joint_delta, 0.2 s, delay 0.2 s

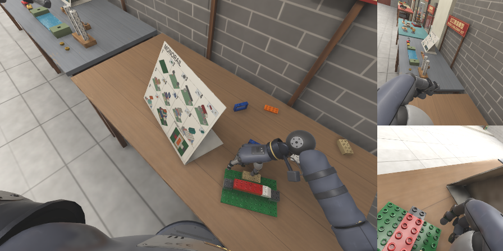R joints 14 30 -27 101 72 -83 -54, 391 -120 49, -17 8 -98, 5 100 7, 47, tips 11 4 125, 15 90 126, 7 43 74, -10 40 66, -21 39 59. L joints 13 79 40 139 67 -94 111, 421 368 560, 73 -39 -56, -52 -85 -8, 96, tips 15 12 123, 21 -106 124, 4 -106 125, -13 -107 122, -28 -104 102. Torso joints 779. Base. Head 13 55. Camera 121 15 679, 55 12 -82, 22 -98 0

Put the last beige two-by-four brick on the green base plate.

R499501505499510500496501t503499500i500499500m500500499r500500500l500500500 L500498500501499500500500 B500500500
